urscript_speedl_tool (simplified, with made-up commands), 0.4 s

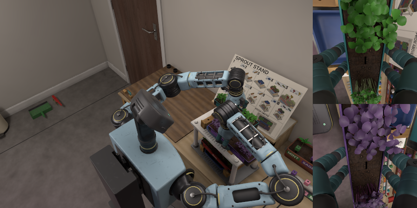R 235 872 636, 22 97 14, 82 -26 52, 54, tips 18 -35 131, 19 35 131, -19 35 131, -19 -35 131. L 294 886 815, 11 99 7, 84 -13 53, 53, tips 19 34 131, 19 -35 131, -19 -35 131, -19 34 131. Base. Camera 1254, -7 70 71, 100 10 0

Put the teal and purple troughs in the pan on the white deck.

right: speedl(in_tool([0.002, -0.001, -0.001, 0.00, 0.00, 0.00]), a=5)
right: rq_move(165)
right: set_thumb([0.000, 0.000, 0.000])
right: set_index([0.000, 0.000, 0.000])
right: set_middle([0.000, 0.000, 0.000])
right: set_ring([0.000, 0.000, 0.000])
left: speedl(in_tool([-0.001, -0.010, 0.099, 0.00, 0.00, 0.00]), a=5)
left: rq_move(168)
left: set_thumb([0.000, 0.000, 0.000])
left: set_index([0.000, 0.000, 0.000])
left: set_middle([0.000, 0.000, 0.000])
left: set_ring([0.000, 0.000, 0.000])
set_base([0.000, 0.000, 0.000])
